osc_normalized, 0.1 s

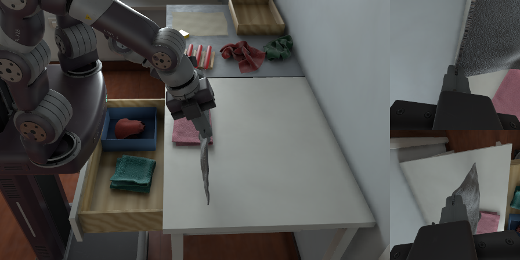R 441 -249 459, 37 0 -93, -93 -1 -37, 3. L 433 -10 448, 88 1 -47, -47 0 -88, 3. Base. Camera 377 -855 1015, 5 74 -67, 100 -4 2

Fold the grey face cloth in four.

[-0.052, -0.003, -0.006, -0.002, 0.013, 0.000, 1.00, -0.060, 0.001, 0.001, 0.000, 0.000, 0.000, 0.95, 0.000, 0.000, 0.000]
